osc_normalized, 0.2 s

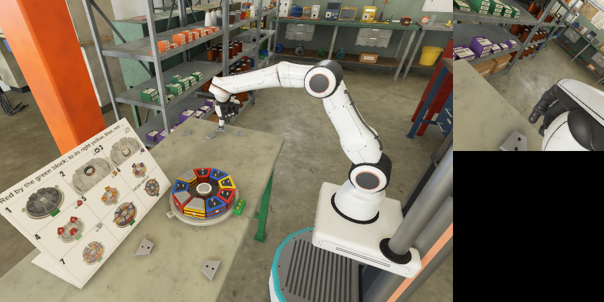R 721 -243 32, 1 -3 -100, 21 -98 3, 36, tips 22 27 166, 21 108 169, 9 62 105, -14 57 94, -30 55 85. Base. Camera 264 788 660, 32 -75 -58, -92 -39 0

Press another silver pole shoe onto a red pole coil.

[0.011, 0.000, -0.004, 0.009, -0.006, 0.000, 0.45, 0.001, -0.012, 0.007, 0.000, 0.000, 0.000, 0.000, 0.000, 0.000, 0.000, 0.000, 0.000, 0.000, 0.000, 0.000, 0.000, 0.000, 0.000]
